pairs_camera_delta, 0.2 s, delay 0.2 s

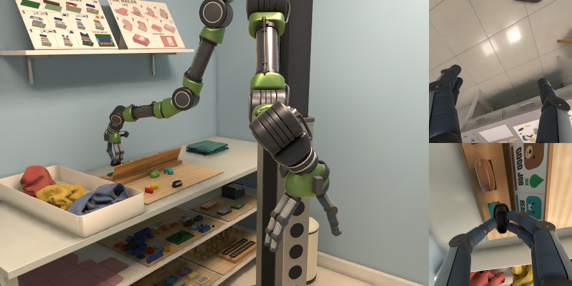R -489 81 1922, 3 98 22, 73 13 -67, 15, tips 0 -15 145, 12 18 146, -12 18 147. L 180 184 780, 1 97 23, 94 -9 33, 126, tips 0 75 145, 12 -74 147, -12 -74 147. Base. Camera 632, -1 -97 -23

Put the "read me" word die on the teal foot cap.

R: position x=-17 y=+16 z=+3 rotation rx=-0.3 ry=-5.6 rz=-0.7 grip=-15 thumb thumb_x=+0 thumb_y=+10 thumb_z=-4 index index_x=+0 index_y=-7 index_z=-2 middle middle_x=+0 middle_y=-10 middle_z=-3 | L: position x=+0 y=+0 z=+0 rotation rx=+0.0 ry=+0.0 rz=+0.0 | base forward=+0 left=+0 turn_left=+0.0
